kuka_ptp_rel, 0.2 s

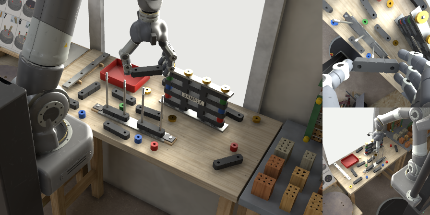R joints 17 14 18 118 -21 56 31, 509 -4 1087, 0 0 -100, 75 -66 0, 98, tips 0 -63 176, 30 54 178, 0 59 178, -30 54 178. Torso joints 847. Base. Camera -554 -716 1975, 66 40 -63, 56 -83 6

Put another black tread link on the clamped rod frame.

PTP_REL {A1 -4.19, A2 -1.15, A3 -2.26, A4 1.61, A5 1.17, A6 -0.80, A7 20.12}
GRIP(83.3)
